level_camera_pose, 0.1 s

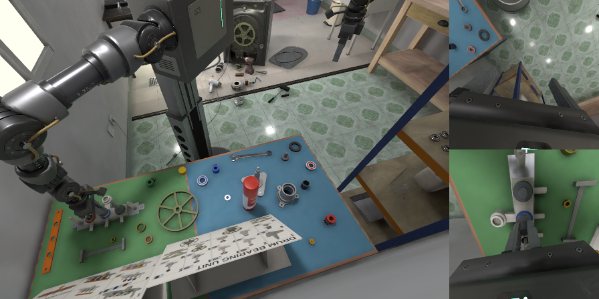R -556 774 284, 0 100 0, 42 0 -91, 14. L 446 468 820, 0 100 0, 50 0 87, 110. Base. Camera 852, -5 81 59, 100 6 0
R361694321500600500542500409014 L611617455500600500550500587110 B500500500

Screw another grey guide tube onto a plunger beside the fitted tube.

R361695321500600500542500409000
